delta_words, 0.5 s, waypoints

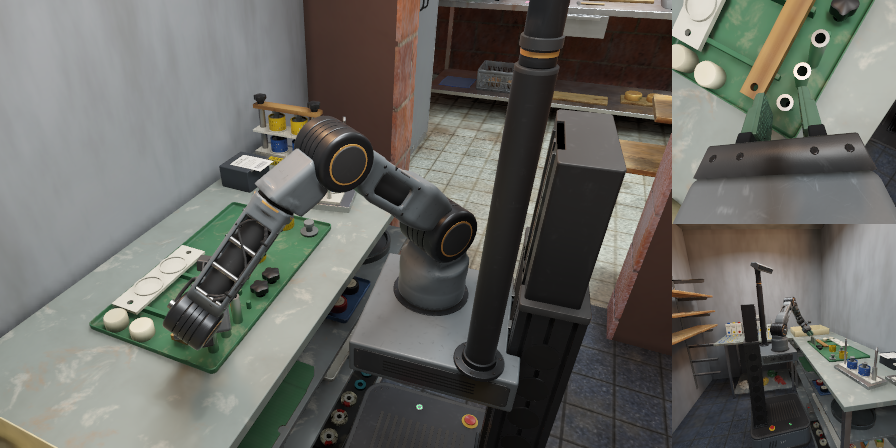R -264 678 707, -16 68 71, 98 0 22, 34. Base. Camera 1575, -1 55 84, 100 2 0

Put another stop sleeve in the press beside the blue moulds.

R left 1 down 36 close 19 B500500500
